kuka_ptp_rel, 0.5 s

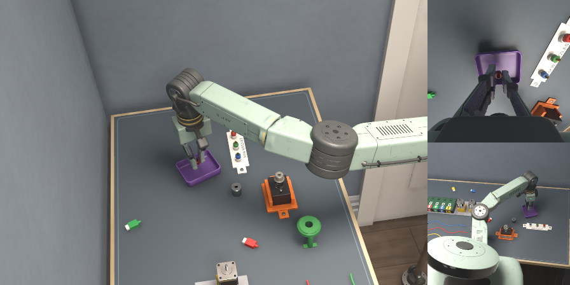R joints -13 104 96 63 75 91 -151, 833 -208 57, 0 0 -100, -98 -20 0, 12. Torso joints 586. Base. Camera 894 790 1190, -7 -67 -74, -98 19 -8

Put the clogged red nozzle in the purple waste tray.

PTP_REL {A1 -0.28, A2 -1.50, A3 0.87, A4 0.85, A5 0.75, A6 -1.73, A7 -0.35}
GRIP(0.0)
